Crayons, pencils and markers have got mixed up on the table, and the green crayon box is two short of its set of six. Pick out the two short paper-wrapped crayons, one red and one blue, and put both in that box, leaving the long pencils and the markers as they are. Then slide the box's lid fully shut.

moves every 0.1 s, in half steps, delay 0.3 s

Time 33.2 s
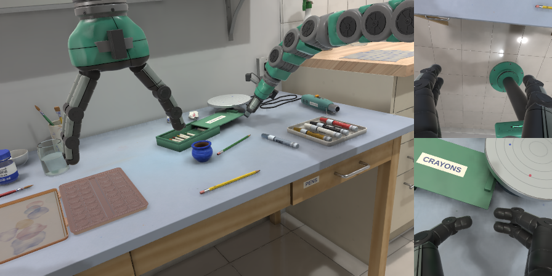C521 R530588541450581531540490591031t500476630i512523631m488523631e596516466 L470532355500600500585500552126t500575645i512426647m488426647e511432317

R474500476
R465498464
R459500456
R453502450
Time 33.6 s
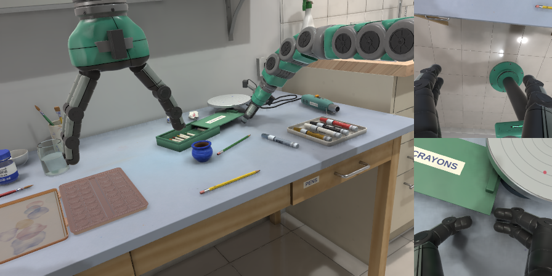C521 R527592541449580531540490591031t500476630i512523631m488523631e593523466 L470532355500600500585500552126t500575645i512426647m488426647e511432317

R447498447
R447500444
R447498447
R454502448i500499500
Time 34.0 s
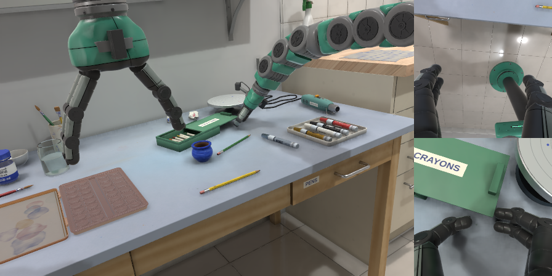C521 R519592533449580532540490591031t500476630i512523631m488523631e588516461 L470532355500600500585500552126t500575645i512426647m488426647e511432317

R455500454i500499499
R460496461
R466498467i500499499
R475500474
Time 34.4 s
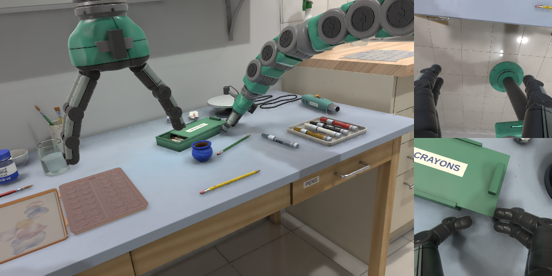C521 R508592522449580531540490591031t500476630i512523631m488523631e580511454 L470532355500600500585500552126t500575645i512426647m488426647e511432317

R485502482
R493502489
hold
hold
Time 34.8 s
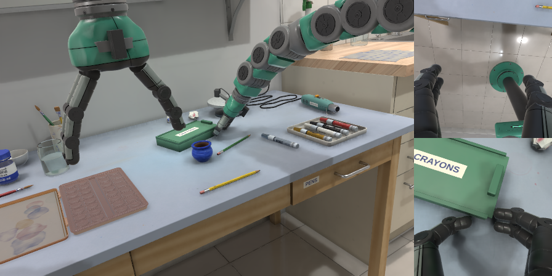C521 R501591515449580532540490591031t500475630i512523630m488523631e574509449 L470532355500600500585500552126t500575645i512426647m488426647e511432317

Ri500500501
R502498501t500498500i500502501m500502500
R506484501t500492500i500509500m500508499
R516464500t500489504i500515506m500513506
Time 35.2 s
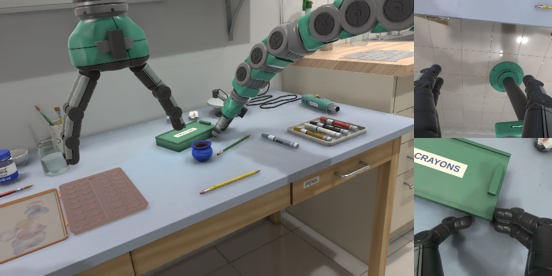C521 R500592514449580532540490591031t500475630i512523630m488523631e573509448 L470532355500600500585500552126t500575645i512426647m488426647e511432317

R531438490t500487510i500517513m500517513
R543416476t500488513i500509512m500509512
R555412460i500503507m500504507
R561426450i500502503m500503503
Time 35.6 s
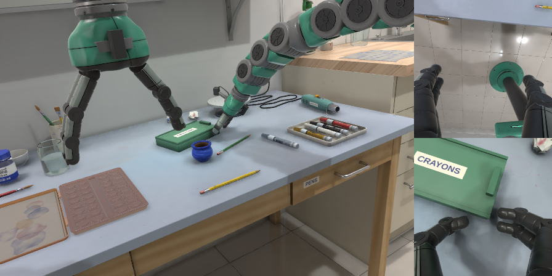C521 R502588514449580532540490591044t500469631i512530632m488530632e575506448 L470532355500600500585500552126t500575645i512426647m488426647e511432317

R564442440m500503502
R566450436i500502501
R559460441t500499500e533430454
R544476456
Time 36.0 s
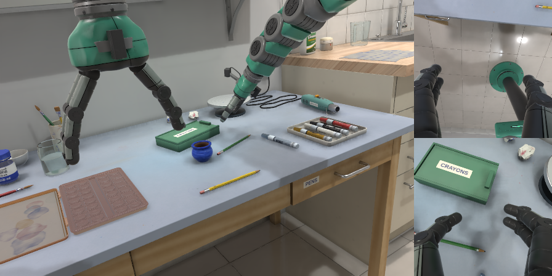C521 R512573506449579532541489591067t500457644i512541644m488541644e582484441 L470532355500600500585500552126t500575645i512426647m488426647e510433317

R528488475
R510492490 L500500500
hold
hold
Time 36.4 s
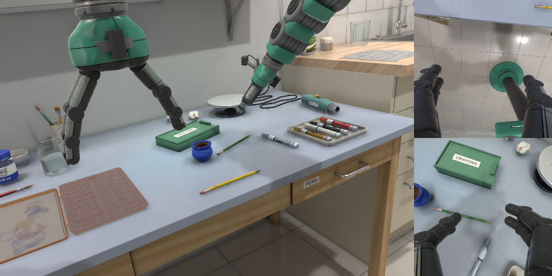C521 R524565495449580532541490591070t500456644i512543645m488543645e589470433 L470532355500600500585500552126t500575645i512426647m488426647e510433317

hold
hold
hold
hold
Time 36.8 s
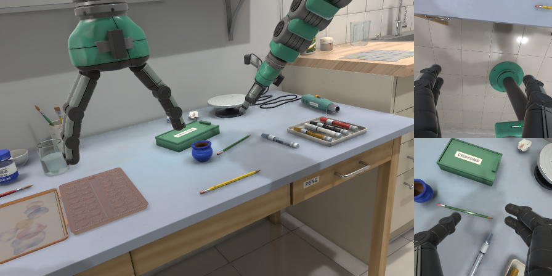C521 R525564493449580532540490591070t500456644i512543645m488543645e590469432 L470532355500600500585500552126t500575645i512426647m488426647e511432317

hold
hold
hold
hold
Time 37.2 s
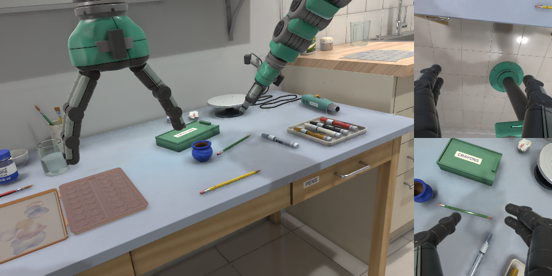C521 R525564493449580531540490591070t500456644i512543645m488543645e590469432 L470532355500600500585500552126t500575645i512426647m488426647e511432317

hold
hold
hold
hold
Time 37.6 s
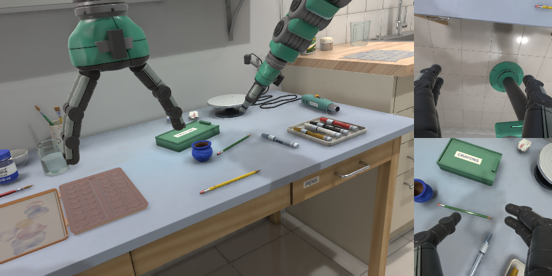C521 R525564493449580531540490591070t500456644i512543645m488543645e590469432 L470532355500600500585500552126t500575645i512426647m488426647e511432317

done
